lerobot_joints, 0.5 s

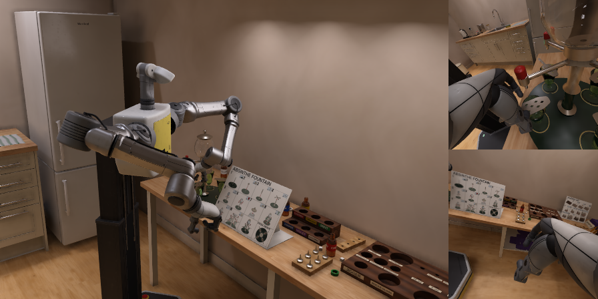R joints 49 114 -66 117 142 -42 -36, 433 -471 1132, -18 24 -95, 82 57 -1, 20, tips 16 26 122, 17 76 124, 7 47 80, -11 43 71. L joints 73 70 -124 131 -93 70 74, 189 365 953, 1 31 -95, 100 -3 0, 20, tips 15 -25 123, 17 -76 123, 7 -47 80, -11 -44 71. Torso joints 850. Base. Camera 713 -1596 1782, -18 94 -30, 98 20 3
{"right_j1.pos": 49.5, "right_j2.pos": 114.1, "right_j3.pos": -66.0, "right_j4.pos": 117.4, "right_j5.pos": 141.9, "right_j6.pos": -42.0, "right_j7.pos": -35.6, "right_grip.pos": 19, "right_thumb_x.pos": 15.6, "right_thumb_y.pos": 25.6, "right_thumb_z.pos": 122.5, "right_index_x.pos": 17.0, "right_index_y.pos": 76.2, "right_index_z.pos": 123.9, "right_middle_x.pos": 7.0, "right_middle_y.pos": 46.7, "right_middle_z.pos": 80.5, "right_ring_x.pos": -10.6, "right_ring_y.pos": 43.2, "right_ring_z.pos": 71.0, "left_j1.pos": 73.3, "left_j2.pos": 70.1, "left_j3.pos": -124.1, "left_j4.pos": 130.8, "left_j5.pos": -93.2, "left_j6.pos": 70.3, "left_j7.pos": 74.4, "left_grip.pos": 19, "left_thumb_x.pos": 15.5, "left_thumb_y.pos": -25.3, "left_thumb_z.pos": 122.6, "left_index_x.pos": 17.2, "left_index_y.pos": -75.6, "left_index_z.pos": 123.2, "left_middle_x.pos": 7.1, "left_middle_y.pos": -47.1, "left_middle_z.pos": 80.3, "left_ring_x.pos": -10.7, "left_ring_y.pos": -43.6, "left_ring_z.pos": 70.9, "t1.pos": 850.4, "forward.pos": 0.0, "left.pos": 0.0, "turn_left.pos": 0.0}

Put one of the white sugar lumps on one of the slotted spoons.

{"right_j1.pos": 49.4, "right_j2.pos": 114.0, "right_j3.pos": -66.1, "right_j4.pos": 117.4, "right_j5.pos": 141.9, "right_j6.pos": -41.8, "right_j7.pos": -35.8, "right_grip.pos": 19, "right_thumb_x.pos": 16.0, "right_thumb_y.pos": 25.5, "right_thumb_z.pos": 122.5, "right_index_x.pos": 16.9, "right_index_y.pos": 76.2, "right_index_z.pos": 123.9, "right_middle_x.pos": 7.1, "right_middle_y.pos": 46.7, "right_middle_z.pos": 79.7, "right_ring_x.pos": -10.6, "right_ring_y.pos": 43.2, "right_ring_z.pos": 71.0, "left_j1.pos": 86.4, "left_j2.pos": 67.3, "left_j3.pos": -118.6, "left_j4.pos": 137.6, "left_j5.pos": -82.1, "left_j6.pos": 80.0, "left_j7.pos": 73.3, "left_grip.pos": 19, "left_thumb_x.pos": 15.8, "left_thumb_y.pos": -25.2, "left_thumb_z.pos": 122.6, "left_index_x.pos": 17.2, "left_index_y.pos": -75.7, "left_index_z.pos": 123.2, "left_middle_x.pos": 7.1, "left_middle_y.pos": -47.1, "left_middle_z.pos": 79.6, "left_ring_x.pos": -10.7, "left_ring_y.pos": -43.7, "left_ring_z.pos": 70.4, "t1.pos": 852.0, "forward.pos": 0.0, "left.pos": 0.0, "turn_left.pos": 0.0}
